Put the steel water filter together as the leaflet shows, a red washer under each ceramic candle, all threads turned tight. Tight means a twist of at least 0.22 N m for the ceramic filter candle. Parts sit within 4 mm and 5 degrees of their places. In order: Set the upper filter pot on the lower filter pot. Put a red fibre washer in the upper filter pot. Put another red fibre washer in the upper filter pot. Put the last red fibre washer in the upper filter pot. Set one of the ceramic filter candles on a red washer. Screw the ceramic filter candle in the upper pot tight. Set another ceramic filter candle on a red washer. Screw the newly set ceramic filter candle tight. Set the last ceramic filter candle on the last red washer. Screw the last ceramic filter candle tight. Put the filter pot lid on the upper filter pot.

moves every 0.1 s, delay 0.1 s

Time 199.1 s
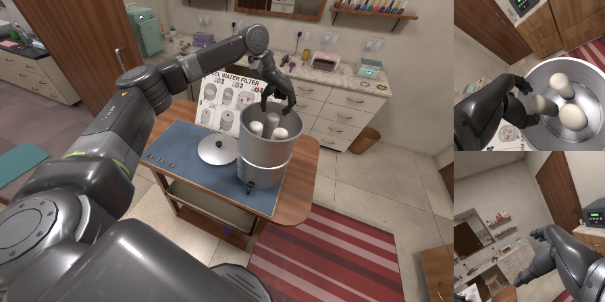C548 R629525243484530594591468526096t515488623i521606624m504606625r487607622l472604602e629601181 L546588372500600500400500506053t515487624i524419625m507419625r490459566l479461560e464554337 E530548

L502524499
L502518500e483510498
L501511499e483505498
hold
hold
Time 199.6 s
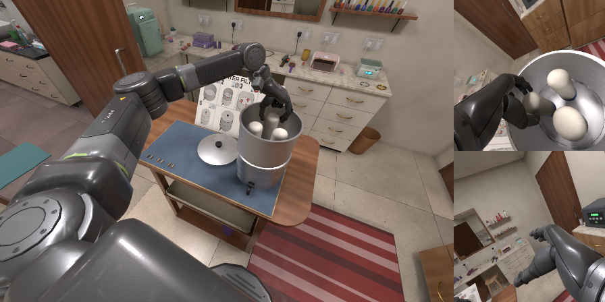C548 R629526243484530594591468526096t515488623i521606624m504606625r487607622l472604602e628601181 L546596372500600500400500502053t515487624i524419625m507419625r490459566l479461560e460557337 E530548

hold
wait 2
Lt500496500i500504500m500504500
Lt500495500i500505500m500505500
Lm500505500
Lt500496500i500505500m500505500
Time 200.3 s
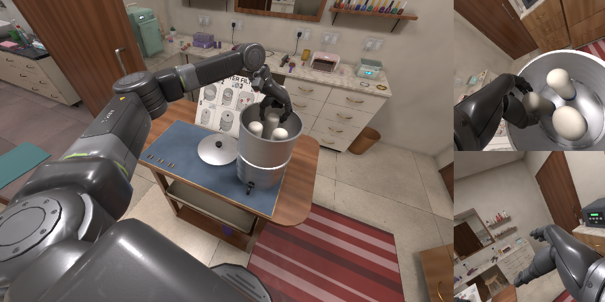C548 R629526243484530594591468526096t515488623i521606624m504606625r487607622l472604602e628601181 L546596372500600500400500502047t515485624i524422625m507422625r490459566l479461560e460557337 E530548

Lt500500501i500500501m500501500
Lt501487499i499505500m500506499r500500498l500500499
Lt502475495i499511498m499511497r500500497l500500497
Lt502468491i499515496m499514495
Lm499514495r500500497
Lt502468491i498517497m500516495r500500497l501499498
Li498517497l501499498
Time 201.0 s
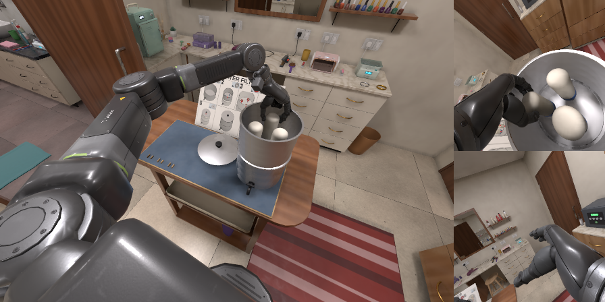C548 R629526243484530594591468526096t515488623i521606624m504606625r487607622l472604602e628601181 L546596372500600500400500502041t515481624i524425625m506425625r491459563l479461557e460557337 E530548

Lr499500497l501499498
L502502499l500500498
L501505499r500500497l500500498
L501508499500503500500
L501508499500513500500r500499497l500500498
L501508499500522501500
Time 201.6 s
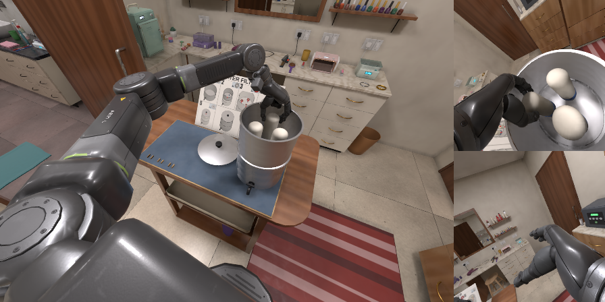C548 R629526243484529594591468526096t515488623i521606624m504606625r487607622l472604602e628601181 L546597372500600500400500504041t515482624i524425625m506426625r490460558l479460553e460557337 E530548

L502508499499525501500
L501508499499523501500r500499499l500499499
L501508499499519500500
L501508499500514500500
hold
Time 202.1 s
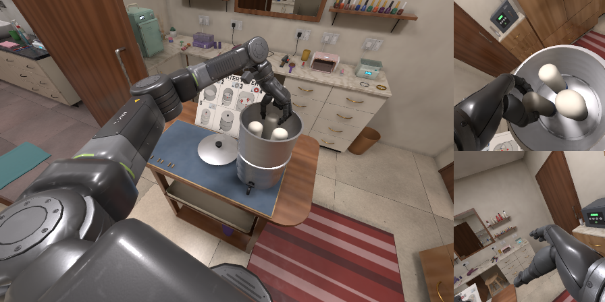C548 R629526243484530594591468526096t515488623i521606624m504606625r487607622l472604602e628601181 L546597372501600500408501539041t516482624i524425625m506426625r490458556l478459551e469559337 E530548

L501508499500503501500
hold
hold
L501508498499508501500
L501508498499514501500
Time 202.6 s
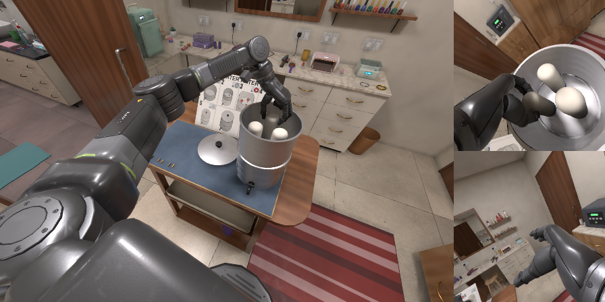C548 R629526243484530594591468526096t515488623i521606624m504606625r487607622l472604602e628601181 L546597372500600501410500543041t516482624i524425625m506426625r490458556l478459551e471559337 E530548

L501508499499512500500
L501508498500506500500t499468490m500514496r499499500
hold
hold
hold
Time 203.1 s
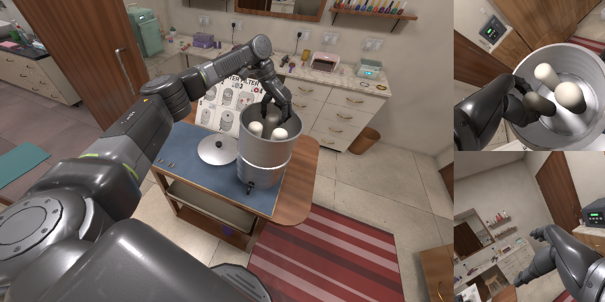C548 R629526243484530594591468526096t515488623i521606624m504606625r487607622l472604602e628601181 L546597372501600501416500554041t518482624i523425625m506426625r490457556l478459551e475558337 E530548

L500508498499508501500
L500508498499514501500t497468491
L501508498499512501500
hold
Lt496468490
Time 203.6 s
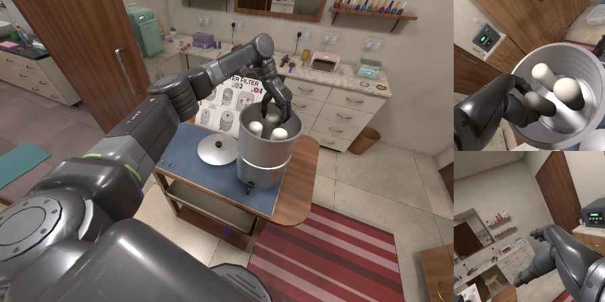C548 R629526243484530594591468526096t515488623i521606624m504606625r487607622l472604602e628601181 L546597372501600500423501564041t518482624i523425625m505427625r490457556l478459551e480558336 E530548

hold
hold
L500508498500493501500t497483497i500508499m501507499
L500507498500486501500t500500501i500500501m500501500e466506504
L500506499500488501500t500501500i500499500m500499500
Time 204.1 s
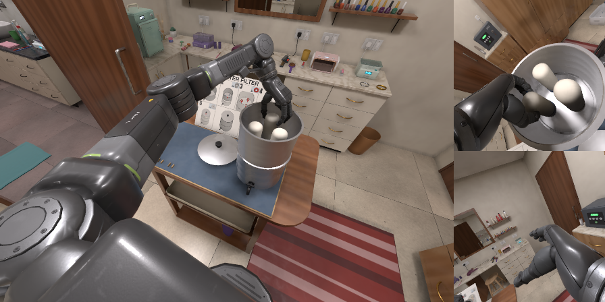C548 R629526243484530594591468526096t515488623i521606624m504606625r487607622l472604602e628601181 L546597372500600500419500558042t517483624i523425626m506426625r490457556l478459551e479558336 E530548

L500504499t502501500i499498500m500498500
L501500500t502501500i500498500m500498500
L501498499t501502500i500497500m500498500
Lt499503500i500495500m500496500r500501502l500501501
L501499498t498502500i500497500r500502506l501502505
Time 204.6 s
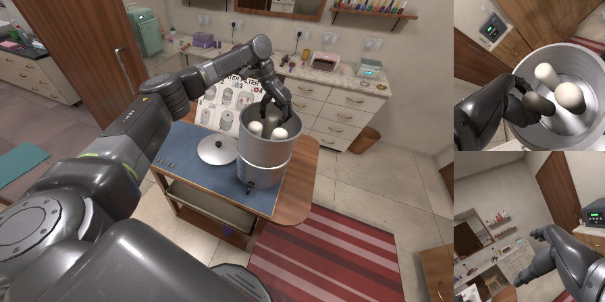C548 R629525243484530594591468526096t515488623i521606624m504606625r487607622l472604602e628601181 L546597372500600500415500553048t518485624i523421626m505423625r490457556l478459551e475557337 E530548

Lt498501500i500500499m501498500r500501505l500501504
Ll500501503
Lt499499500r500500502l500500502
Lt499494500i501504500m500505500r500501505l501501504
Lt499495500
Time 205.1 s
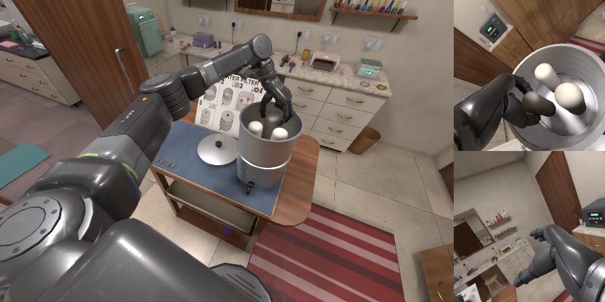C548 R629525243484530594591468526096t515488623i521606624m504606625r487607622l472604602e628601181 L546596372500600500415500553051t516487624i523421625m506420625r490459562l478461556e475557337 E530548

Lt499495500i500504500m500505500
Lt500501500i500504500m500505500
Lt500494499i499502500m500503499r500500499
Lt501487498i499505499m500505498r500500497l500499498
Lt501481497i499507499m500507498l501500497
L500500499m500507498r500500497l501499497
Lt501482497i500509499m500509498r500500497l501499497
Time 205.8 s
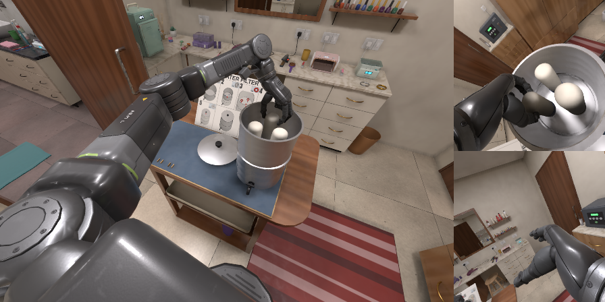C548 R629526243484530594591468526096t515488623i521606624m504606625r487607622l472604602e628601181 L546597372500600500415500553043t515483624i523424625m506425625r490460564l479461558e475557337 E530548

hold
Lr500500497l500500498
Lr500499497l500500498
hold
L501501498r500499497l500499498
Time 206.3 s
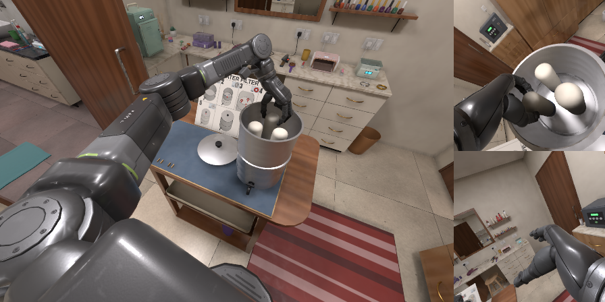C548 R629526243484530594591468526096t515488623i521606624m504606625r487607622l472604602e628601181 L546596372500600500415500552042t515482624i524425625m506425625r490459559l479460554e475557337 E530548

hold
hold
Lr500499499l500499499
hold
hold
L503501498r500499499
L505501497
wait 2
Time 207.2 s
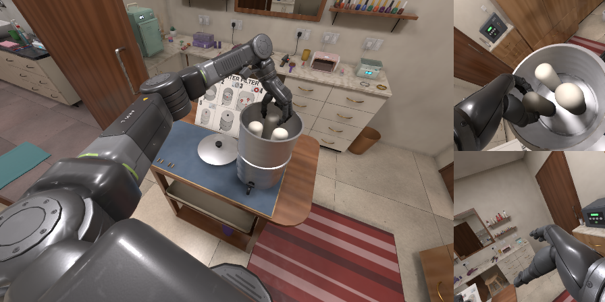C548 R629525243484530594591468526096t515488623i521606624m504606625r487607622l472604602e628601181 L547596372500600500415500552042t516483625i524425625m506426625r490458556l478458551e476557337 E530548

hold
L502501498t500486498i499505499m500505499
Lt500495500i500502500m500502500
Lt500501500i500499500m500499500
L501500499t500501500i500498500m500499500
L501493499t500501500i500498500m500498500
L501484499t500501500i500497500m500497500
